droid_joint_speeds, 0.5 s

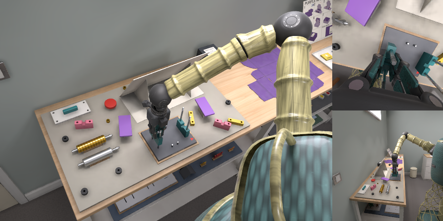R joints 127 44 36 124 -80 -55 74, 600 -222 127, 0 0 -100, -16 -99 0, 20. Torso joints 726. Base. Camera 130 248 1097, 43 -46 -78, -65 -76 10

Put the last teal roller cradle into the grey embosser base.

[-0.10, -0.04, -0.05, -0.02, -0.11, 0.11, 0.06, 0.92, 0.000, 0.000, 0.000, 0.000]
